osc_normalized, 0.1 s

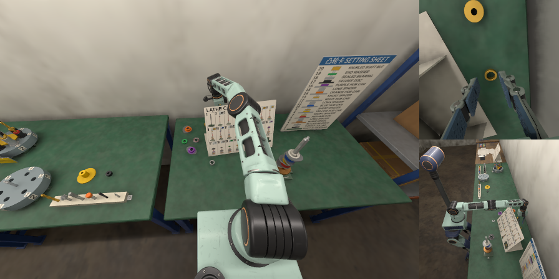R 726 1 76, 0 -21 -98, 100 4 0, 39. Base. Camera -4 131 747, 62 -4 -78, -6 -100 0

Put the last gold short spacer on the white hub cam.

[0.000, 0.000, 0.000, 0.000, 0.000, 0.000, 0.43, 0.000, 0.000, 0.000]
